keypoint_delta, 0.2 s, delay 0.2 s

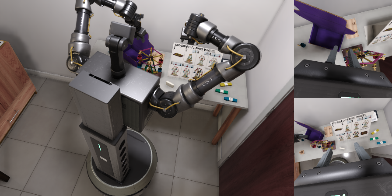R 265 734 934, 11 83 55, 98 1 -21, 69. L 0 924 1176, 24 93 29, 78 0 -63, 34. Base. Camera 1174, 4 80 60, 100 -5 0

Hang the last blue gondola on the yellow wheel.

R500500500500500501500500501 L412548548502502489510501498 B500500500
